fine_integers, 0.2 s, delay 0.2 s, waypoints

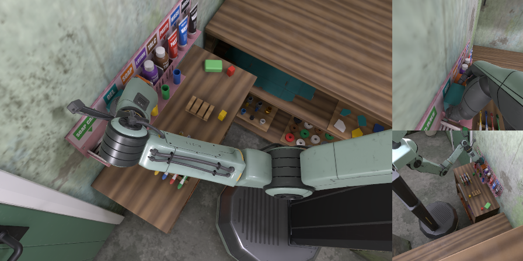R 688 -150 1019, 47 -20 -86, -39 -92 0, 50, tips 19 9 149, 19 103 150, 8 53 82, -13 51 72. Camera 504 155 1654, -3 -37 -93, -99 -11 7
68801,-14990,101910,28747,-5918,7860,5023,1941,855,14893,1911,10321,14992,836,5255,8200,-1350,5060,7155

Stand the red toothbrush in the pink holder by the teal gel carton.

67648,-14601,104089,28793,-5908,7762,5137,1945,888,14889,1915,10382,14990,836,5212,8905,-1348,4808,7926
